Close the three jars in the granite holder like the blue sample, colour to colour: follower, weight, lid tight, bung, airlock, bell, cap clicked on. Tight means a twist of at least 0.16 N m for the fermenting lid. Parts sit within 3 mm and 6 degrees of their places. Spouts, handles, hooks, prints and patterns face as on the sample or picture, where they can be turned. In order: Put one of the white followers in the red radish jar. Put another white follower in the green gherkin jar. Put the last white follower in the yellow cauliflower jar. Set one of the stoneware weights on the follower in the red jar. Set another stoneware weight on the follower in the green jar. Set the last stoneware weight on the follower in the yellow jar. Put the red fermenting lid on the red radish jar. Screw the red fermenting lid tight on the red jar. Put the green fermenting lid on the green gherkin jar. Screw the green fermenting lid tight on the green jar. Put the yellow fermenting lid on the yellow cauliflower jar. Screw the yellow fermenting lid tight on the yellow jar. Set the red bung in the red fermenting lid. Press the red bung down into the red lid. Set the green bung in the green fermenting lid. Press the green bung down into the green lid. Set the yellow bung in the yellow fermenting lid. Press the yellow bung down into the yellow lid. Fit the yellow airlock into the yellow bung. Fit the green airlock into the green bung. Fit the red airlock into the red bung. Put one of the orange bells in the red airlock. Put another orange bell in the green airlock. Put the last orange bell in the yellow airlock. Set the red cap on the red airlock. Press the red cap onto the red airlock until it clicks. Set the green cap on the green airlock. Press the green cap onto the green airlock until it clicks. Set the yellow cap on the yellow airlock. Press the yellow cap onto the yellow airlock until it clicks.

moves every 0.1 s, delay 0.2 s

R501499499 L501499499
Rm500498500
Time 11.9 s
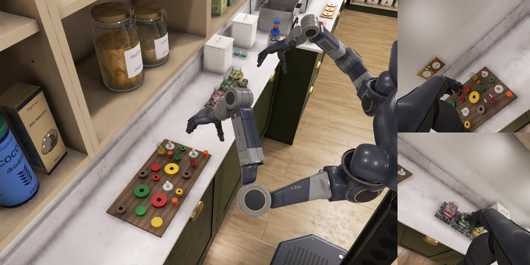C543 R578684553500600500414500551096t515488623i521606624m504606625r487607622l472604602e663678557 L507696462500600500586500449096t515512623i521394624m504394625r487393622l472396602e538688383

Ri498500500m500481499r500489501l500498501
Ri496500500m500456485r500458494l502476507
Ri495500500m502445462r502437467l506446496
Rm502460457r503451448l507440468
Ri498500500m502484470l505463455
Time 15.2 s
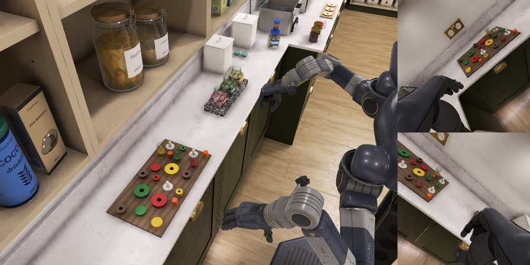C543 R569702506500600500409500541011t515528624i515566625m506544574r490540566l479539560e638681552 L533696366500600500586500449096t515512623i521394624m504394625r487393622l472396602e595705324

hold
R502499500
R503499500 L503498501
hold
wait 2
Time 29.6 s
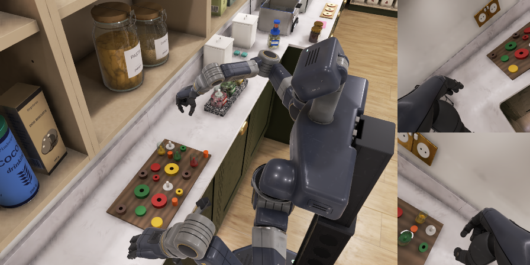C543 R483709507500600500412500548012t515528624i515566625m506544574r490540566l479539559e566673542 L473696347500600500590500456096t515512623i521394624m504394625r487393622l472396602e537704310

R470519496500497501500
R477530496500497501500e487514492
R487537498e494517496
R497540500e500520499
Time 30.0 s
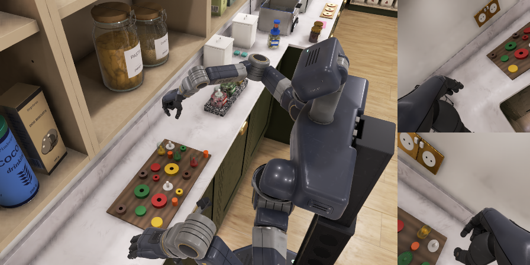C543 R469715505500600499410501544012t515528624i515566625m506544574r490540566l479539559e557677537 L474696347500600500590500456096t515512623i521394624m504394625r487393622l472396602e537704310

R501541501e501520499
R502538501500500500500
R502528500
R501517500
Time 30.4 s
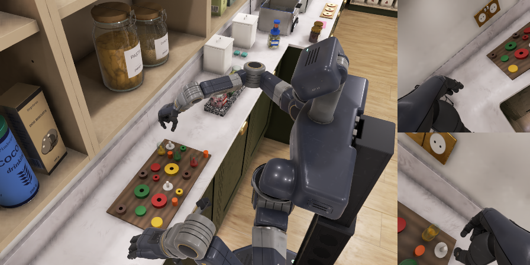C543 R467735505500600500410500543012t515528624i515566625m506544574r490540566l479539559e557686537 L474696347500600500590500456096t515512623i521394624m504394625r487393622l472396602e538704310

R501507501
hold
hold
hold
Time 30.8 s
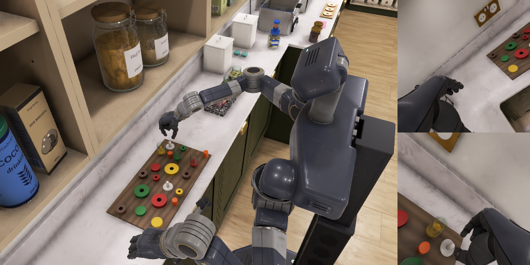C543 R466740505500600500410500543012t515528624i515566625m506544574r490540566l479539559e558689536 L474696347500600500590500456096t515512623i521394624m504394625r487393622l472396602e538704310

hold
hold
hold
R502499501
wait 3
R501505500
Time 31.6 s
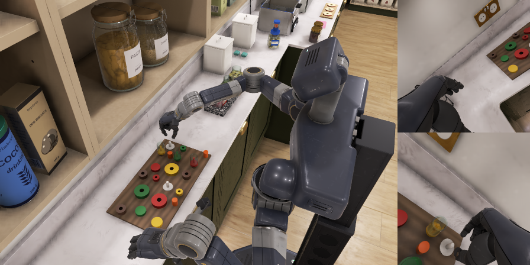C543 R467739505500600500410500543012t515528624i515566625m506544574r490540566l479539559e558689537 L474696347500600500590500456096t515512623i521394624m504394625r487393622l472396602e538704310

R501511500
R501518500
R500521500e500509498
R501518500
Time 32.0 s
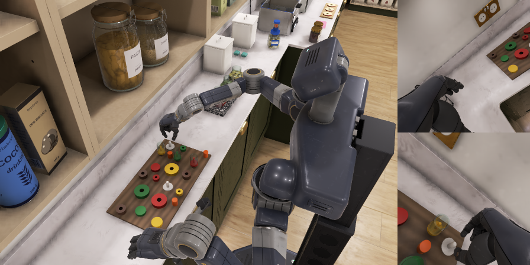C543 R467744505500600500410500543012t515528624i515566625m506544574r490540566l479539559e558692536 L474696347500600500590500456096t515512623i521394624m504394625r487393622l472396602e538704310

R501512501t500505500i500496500
Ri500495500
R502501500t500505500i500495500
Rt500504500i501494500
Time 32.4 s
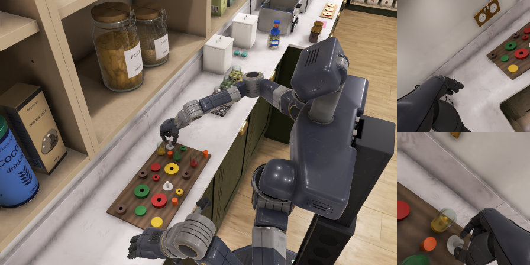C543 R466750505500600500410500543006t515532624i515562626m506544574r490540566l479539559e558694535 L474696347500600500590500456096t515512623i521394624m504394625r487393622l472396602e538704310

Rt500504500i501495500
R501499501t500504500i501494500
Rt500503499i500497499
Rt501507497i501493497m500500498r500500498l500500499
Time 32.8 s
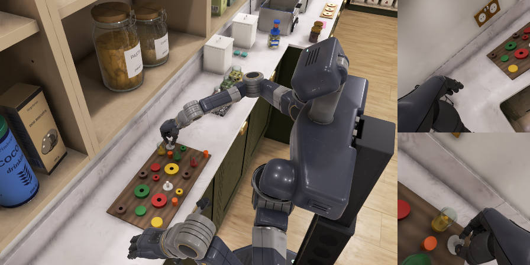C543 R466750505500600500410500543002t515534625i516558626m506544574r490540566l479539559e558694536 L474696347500600500590500456096t515512623i521394624m504394625r487393622l472396602e538704310

Rt501511496i502489495m500500497r500500497l501500497
Rt501511496m500500497
Rm500500497r500500497l501501497
Rt501511497m500500497r500500497
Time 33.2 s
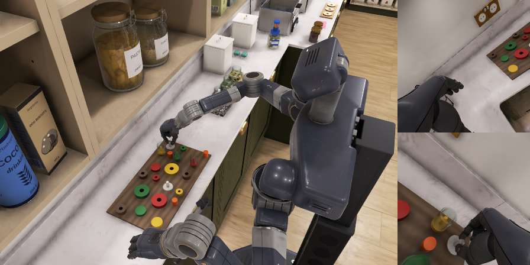C543 R466750505500600500410500543000t515535624i516557625m506544572r490540563l479539557e558694536 L474696347500600500590500456096t515512623i521394624m504394625r487393622l472396602e538704310

Rm500500497l500500498
Rm500500497r500500497l500500498
hold
Rm500500497r500501497l500501498
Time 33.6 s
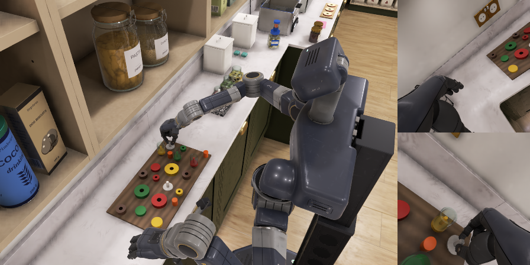C543 R466750505500600500410500543000t515535624i516557625m506544568r490540560l479540554e558694536 L474696347500600500590500456096t515512623i521394624m504394625r487393622l472396602e538704310

hold
Rm500500497r500501498l500501498
R501498500
R501493500
R503487499m500501499r499501499l500501499
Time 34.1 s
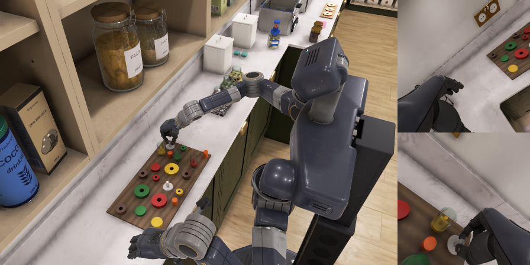C543 R466750505500600500410500543001t515535624i516557625m506544564r490541557l478541551e558694536 L474696347500600500590500456096t515512623i521394624m504394625r487393622l472396602e538704310

R513480495500501500500
R524475490500502500500e507487507
R535476485500503500500e511487509
R544479483500504500500e514491509
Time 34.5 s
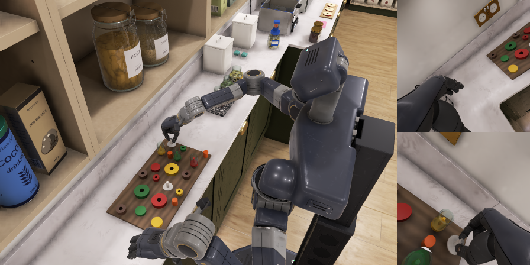C543 R471742503500600500410500544001t515535624i516557625m506545563r490542556l478542551e560690538 L473696347500600500590500456096t515512623i521394624m504394625r487393622l472396602e538704310

R547480493500505500500e521494511
R545481507500505500500e528492513
R538484525500505499500
R530487539500504499500
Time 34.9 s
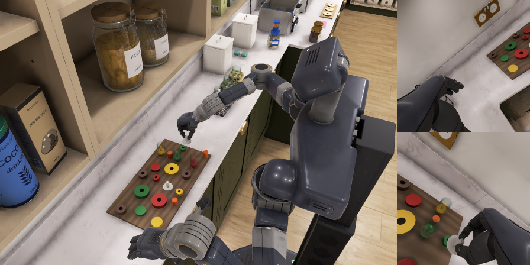C543 R490733500499600500414499551001t515535624i516557625m506545563r490542556l478542551e570687543 L474696347500600500590500456096t515512623i521394624m504394625r487393622l472396602e538704310

R525488546499503499500e549496512
R522489548499503500500e548494508
R521489549500503500500
R521489548500503500500
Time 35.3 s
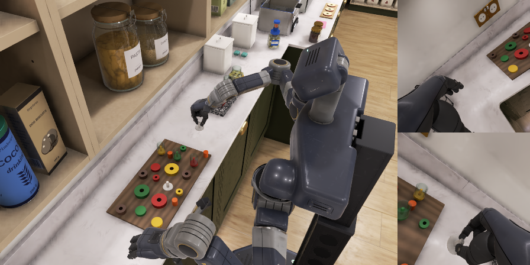C543 R502728519499600500417500555001t515535624i516557625m506545563r490542556l478542551e590685548 L474696347500600500590500456096t515512623i521394624m504394625r487393622l472396602e537704310

R521490547500503500500e537497498
R521490548501504500500e534495497
R521489548501504500500e531496496
R521489548500503500500e527497495
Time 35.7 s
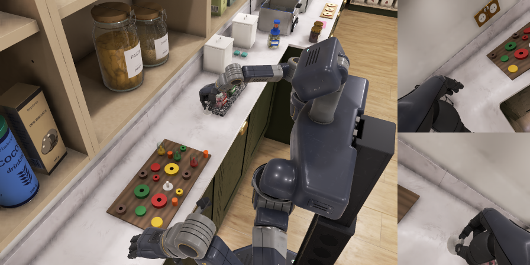C543 R511723540500600500420500560001t515535624i516557625m506545563r490542556l478542551e608683547 L474696347500600500590500456096t515512623i521394624m504394625r487393622l472396602e537704310

R520489547500503500500t502511497i501490497r500501500
R520489547500503500500
R521490547500503500500e513497496
R521490547501503500500e512497496
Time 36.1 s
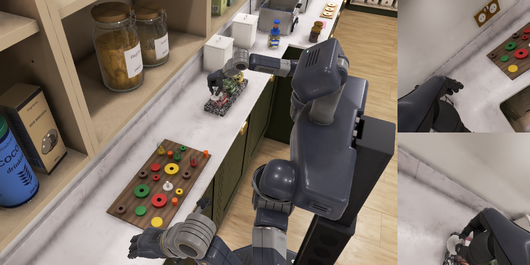C543 R520718561500600500422500563001t516536624i516558626m506545563r490543556l478542551e618683545 L474696347500600500590500456096t515512623i521394624m504394625r487393622l472396602e537704310

R521489548501504500500e506497498
R521490547500504500500e504496499
R521490547500503500500e501496500
R520490546501503500500e498496501
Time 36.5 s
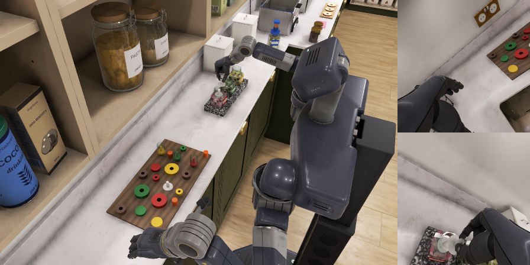C543 R529714583500600500426500567001t516536624i516558626m506545563r490543556l478542551e622682544 L474696347500600500590500456096t515512623i521394624m504394625r487393622l472396602e537705310

R518499540501503500500e497500501
R514507533
R508511519500501500500
R503513505
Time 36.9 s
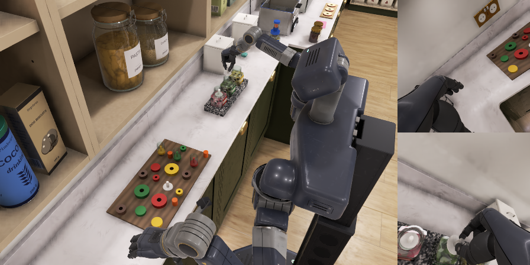C543 R537713601500600500428500570001t516536624i516558626m506545563r490543556l478542551e620681544 L474696347500600500590500456096t515512623i521394624m504394625r487393622l472396602e537704310

R501507500
hold
R501499499t500510497i502488496
hold
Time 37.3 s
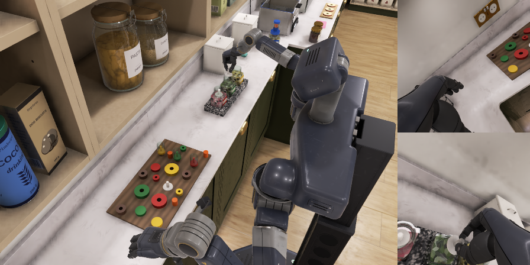C543 R537717603500600500429500570001t516536624i516558626m506545563r490543556l478542551e620683544 L474696347500600500590500456096t515512623i521394624m504394625r487393622l472396602e537704310

R501500499
hold
R501500498
hold
hold
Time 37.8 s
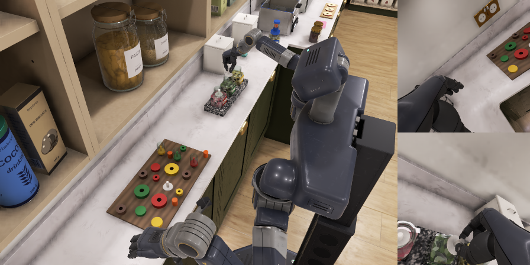C543 R537717603500600500429500570001t515536624i516558626m506545563r490543556l478542551e620684544 L474696347500600500590500456096t515512623i521394624m504394625r487393622l472396602e537704310

hold
R500503500
R500507501
R500509501
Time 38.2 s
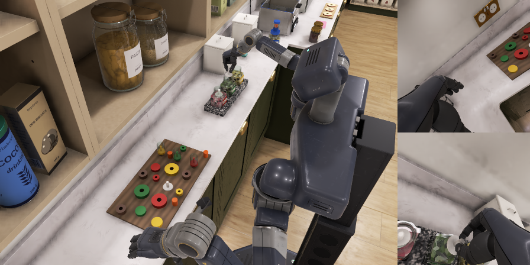C543 R537718603500600500429500570001t515536624i516558626m506545563r490543556l478542551e620684544 L474696347500600500590500456096t515512623i521394624m504394625r487393622l472396602e537704310

R501510500
R501512499
R501513499
R501513500e501504499
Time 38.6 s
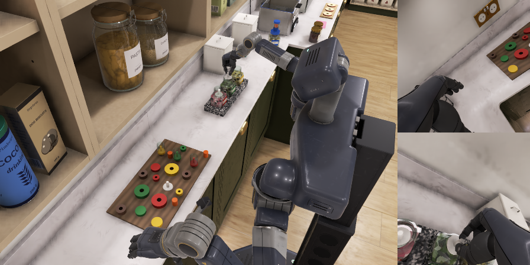C543 R537724603500600500429500570001t515536624i516558626m506545563r490543556l478542551e620687544 L474696347500600500590500456096t515512623i521394624m504394625r487393622l472396602e537704310

R501512499
R501507499
Rt500508497i501491497
Rt500503499i500497499
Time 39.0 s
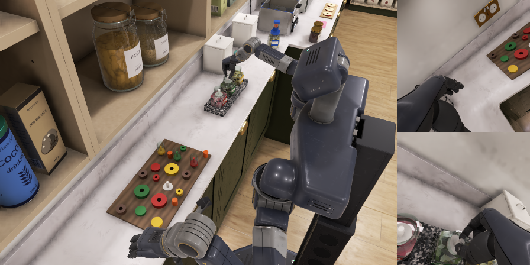C543 R537728603500600500429500570001t515536624i516558626m506545563r490543556l478542551e621689543 L474696347500600500590500456096t515512623i521394624m504394625r487393622l472396602e537704310

Rt500499500i500501500
Rt500498500i500502500
Rt500497500i500503500
Rt500496500i499504500
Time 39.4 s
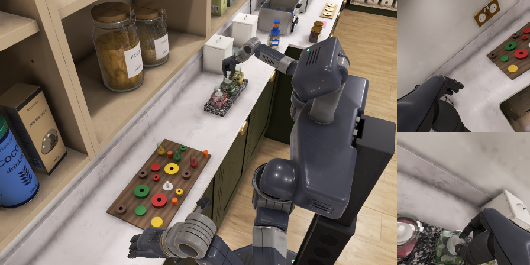C543 R537728603500600500429500570003t515534624i516559626m506545563r490543556l478542551e621689543 L474696347500600500590500456096t515512623i521394624m504394625r487393622l472396602e537704310

Rt500496500i499505500m500498503r500500503l501498504
Rt500498500i499506500m500499503r500499504l500499503
Rt500497500i499506500m500499507r500498507l501498505
Rt500497501i499507501m500500505l500499503
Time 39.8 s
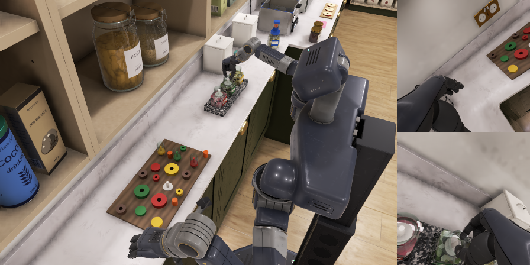C543 R537728603500600500429500570005t515532624i516560625m506544565r490542559l478540553e621689543 L474696347500600500590500456096t515512623i521394624m504394625r487393622l472396602e537704310

Rt500496501i499507501r500501503
Ri499508501m500500502r500500502l500500502
Rt500495501i499508502m500500502r500500502
Ri498509502m500500502l501500502
Rt499494501m500500502r500499501l501500502
R500498500t499491501i498512502m500500502r500499501
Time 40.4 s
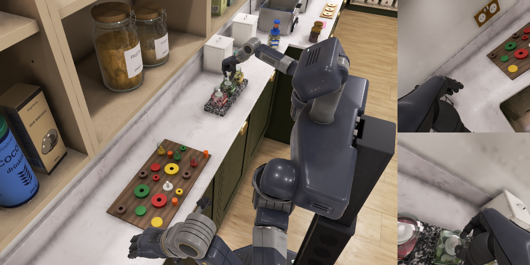C543 R537728603500600500429500570005t515532624i516561624m507543572r490541565l478539558e621689543 L474696347500600500590500456096t515512623i521394624m504394625r487393622l472396602e537704310

R501493500t499490501i498513502
R500486498t499489501i498514502
R498481487500499501500t499490502i498513502
R494481475500497500500t500499500i500501500
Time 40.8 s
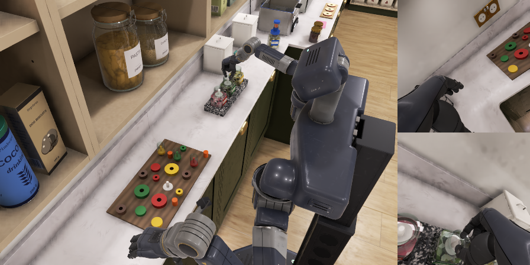C543 R537726603500600500429500570012t515527624i515567625m507543574r490540566l479539559e621688543 L474696347500600500590500456096t515512623i521394624m504394625r487393622l472396602e537704310

R491489463500495500500t501504500i501493499e507496498
R488500453500494500500t501505499i501492499e510501496
R487505448500493500500i501494499e509503496
R487505448500493500500t500502500e503504498
